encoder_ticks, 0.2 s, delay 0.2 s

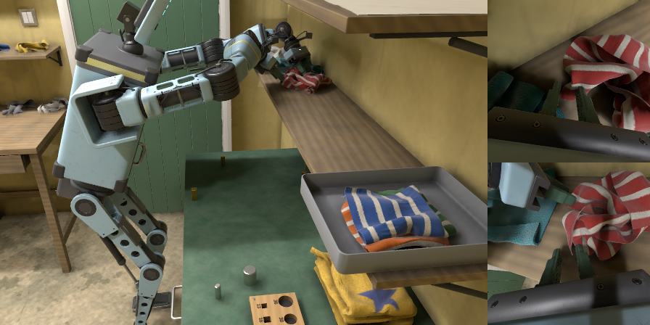R joints 123 0 -83 73 -116 70 53, 617 123 1172, 65 30 -70, 42 -91 0, 25. L joints 116 17 -65 35 -86 74 -32, 752 168 1160, 42 -52 -75, -75 -66 4, 27. Torso joints 452. Base. Camera 307 -1385 1600, 10 88 -47, 99 -11 0
3446,2050,1101,2882,728,2848,2652,25,3364,2244,1312,2442,1067,2889,1682,27,452,0,0,2048

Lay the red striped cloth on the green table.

3440,2043,1096,2869,722,2843,2654,25,3359,2247,1311,2448,1066,2886,1684,27,452,0,0,2048
